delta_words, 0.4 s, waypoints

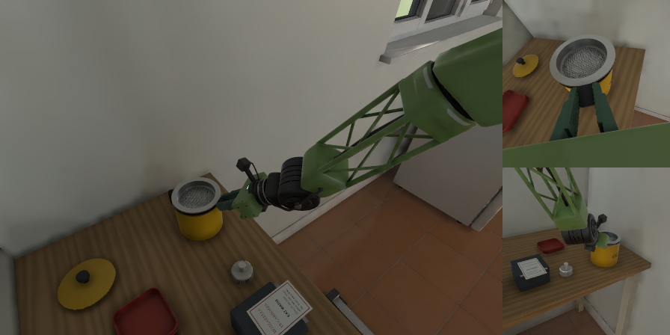R -78 540 485, -76 58 30, 37 0 93, 23. Base. Camera 660, 0 65 76, 100 -1 0

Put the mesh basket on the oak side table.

R left 13 up 54 near 14 ccw 2 close 11 B500500500
